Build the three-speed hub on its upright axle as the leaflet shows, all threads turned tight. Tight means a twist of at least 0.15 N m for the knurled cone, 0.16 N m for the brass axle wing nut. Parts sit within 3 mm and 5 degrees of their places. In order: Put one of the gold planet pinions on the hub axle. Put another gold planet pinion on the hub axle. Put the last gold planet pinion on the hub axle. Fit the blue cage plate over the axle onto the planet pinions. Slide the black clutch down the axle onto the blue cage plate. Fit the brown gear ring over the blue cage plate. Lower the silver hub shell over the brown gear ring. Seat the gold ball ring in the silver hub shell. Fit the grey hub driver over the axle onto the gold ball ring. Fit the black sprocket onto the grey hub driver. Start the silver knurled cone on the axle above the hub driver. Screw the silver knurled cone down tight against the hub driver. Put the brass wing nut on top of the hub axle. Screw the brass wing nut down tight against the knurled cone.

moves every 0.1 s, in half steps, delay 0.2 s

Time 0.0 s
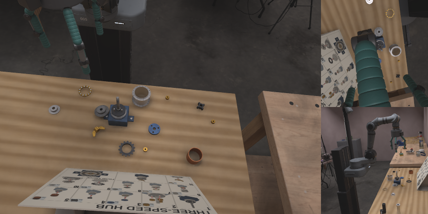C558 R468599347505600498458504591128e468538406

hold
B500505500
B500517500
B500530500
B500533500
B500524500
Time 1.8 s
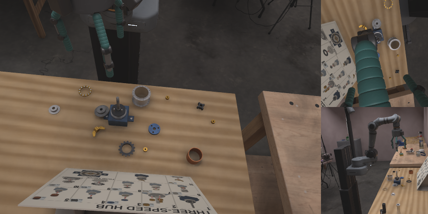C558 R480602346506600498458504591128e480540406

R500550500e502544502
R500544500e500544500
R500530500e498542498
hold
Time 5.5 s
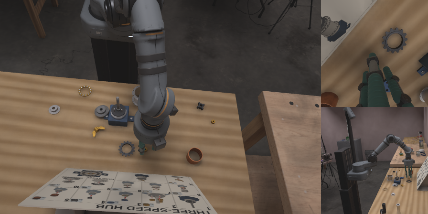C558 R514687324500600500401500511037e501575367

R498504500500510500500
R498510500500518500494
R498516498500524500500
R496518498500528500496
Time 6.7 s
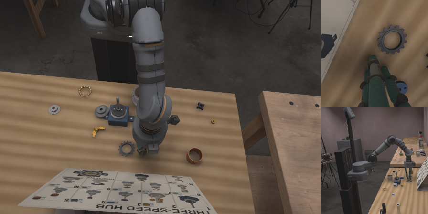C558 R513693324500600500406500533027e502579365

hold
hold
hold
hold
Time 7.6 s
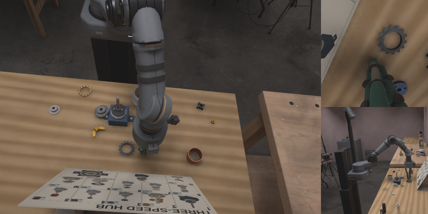C558 R513693324500600501406500533014e502578365

R486412521500508500500
R478404530500510500500
R473404536502510500500
R469406541502512502500
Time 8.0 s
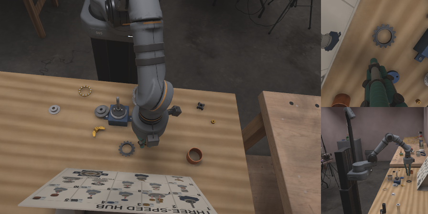C558 R511677327500600499407501537014e498567376

R465412545502512502500
R458426557502514502500
R451442568504512500500
R446464575504510500500
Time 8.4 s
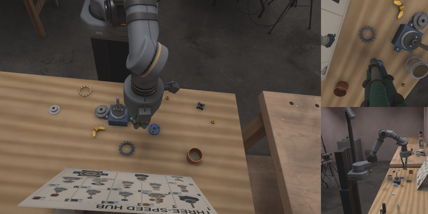C558 R505657335500600499410501544014e492557391

R446486573502508502500
R456508556502506502500
R472522532
R485522513
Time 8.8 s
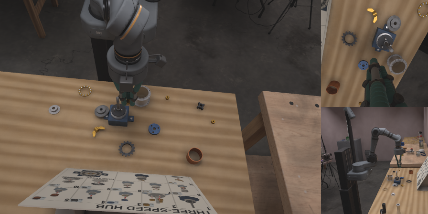C558 R495651349501600499413501550014e487553403

R492514505
hold
hold
hold
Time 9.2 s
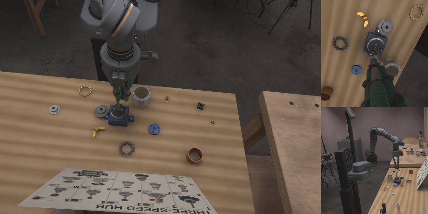C558 R491654353500600500414500551014e485553405

hold
R498518498
R496538498
R498556500
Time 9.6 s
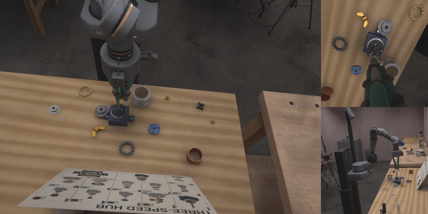C558 R491655353500600500414500551014e485553404

R500562500
R500560500
R500554500
R500538500
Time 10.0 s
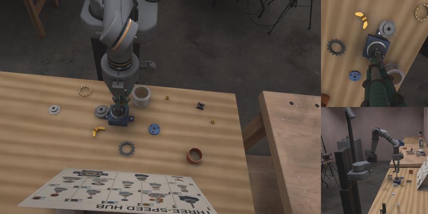C558 R490667353500600500414500551014e486555396

R500524500
R502514502
R502510502
R500506500
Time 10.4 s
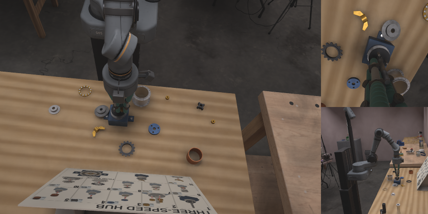C558 R490675353500600500414500551014e487557392

hold
hold
hold
R502500500500500500510
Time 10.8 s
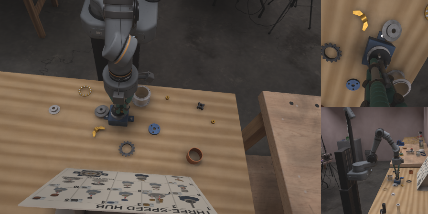C558 R490676353500600500414500551014e487557391

R502500500500500500508
hold
hold
R498488500
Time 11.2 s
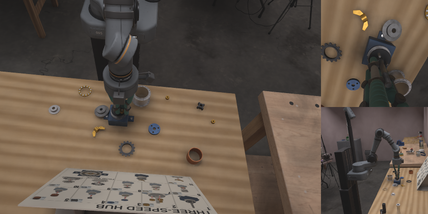C558 R490676353500600500414500551022e487557391

R498466500
R500438500
R500414500
R504408506500496500500
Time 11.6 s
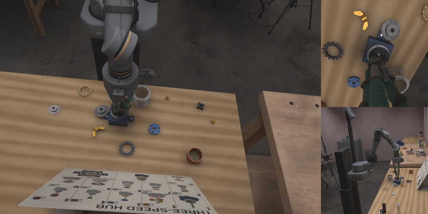C558 R490669353500600500414500551022e486555397

R515422513500486500500e504490554
R526450520500476500503
R536478525500468500500
R538496529500464500500
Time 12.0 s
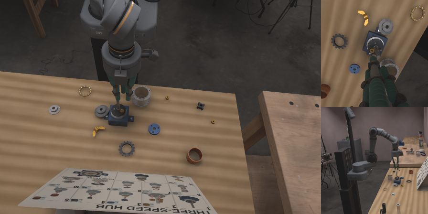C558 R492653355500600499411501545022e486552407

R538504529500464500500
R539506531500464500505
R541504531500464500500
R541504531500464500500
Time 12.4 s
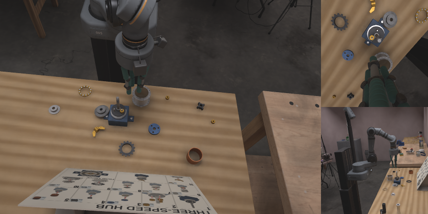C558 R501652362500600498401501517027e488552415

R539504531500462500500
R539508531500462498500
R541512531500464498500
R543518533500464500504
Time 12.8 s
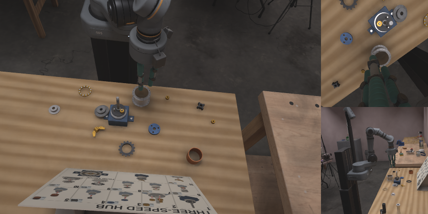C558 R510653369501600497401501489027e490552419

R545526535500464500500
R545536535500466500506
R545548537500464500500
R547556536502464500500
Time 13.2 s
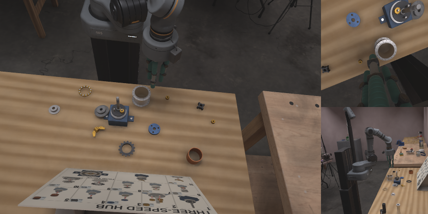C558 R518658375501600497406500466032e492552420

R549560534502464500500
R546566524502466500503
R541578513502468500500
R532576499502474500500
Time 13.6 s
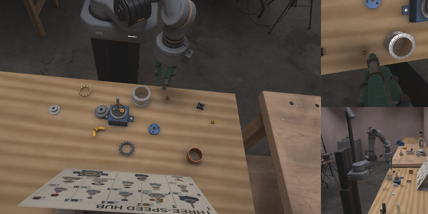C558 R529672383500600499420500440037e504553413

R519560490502482500500
R511536491500490500500
R506518494
R502508498
